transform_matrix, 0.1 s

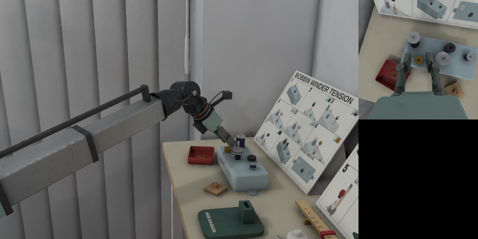R 820 625 95, 60 28 -75, 42 -91 0, 36. Base. Camera 694 -557 576, -2 94 -33, 100 2 0
matrix: 0.681 0.421 0.600 0.820 0.315 -0.907 0.279 0.625 0.661 -0.001 -0.750 0.095; gripper: 0.036
base: 0.000 0.000 0.000

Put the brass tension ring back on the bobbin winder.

matrix: 0.681 0.422 0.599 0.820 0.316 -0.907 0.279 0.625 0.661 -0.001 -0.751 0.090
